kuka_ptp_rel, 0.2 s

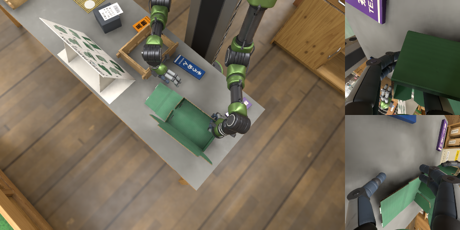R joints -27 -3 109 5 -108 -63, 381 47 51, -8 69 -72, 2 72 69, 72, tips 0 -45 145, 12 44 146, -12 44 147. L joints 26 9 97 23 -100 169, 446 329 60, -42 -35 -84, 90 -4 -44, 0, tips 0 6 144, 12 -6 145, -12 -9 144. Torso joints 636. Base. Camera 837 281 1167, -26 -12 -96, -54 84 5

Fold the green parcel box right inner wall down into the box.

R: PTP_REL {A1 1.52, A2 1.75, A3 -2.08, A4 0.12, A5 0.57, A6 3.04}
R: GRIP(72.2)
L: PTP_REL {A1 0.27, A2 -0.83, A3 0.76, A4 0.32, A5 1.02, A6 -0.62}
